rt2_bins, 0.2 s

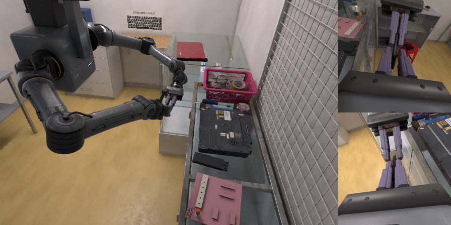R 495 -22 1126, 14 81 -57, 98 -17 0, 9. L 502 18 1116, -17 -94 -29, -98 18 0, 20. Base. Camera 628 -869 1758, -11 79 -60, 99 15 2

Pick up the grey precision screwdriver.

0 128 128 128 128 128 128 254 128 128 128 128 128 128 183 128 128 128
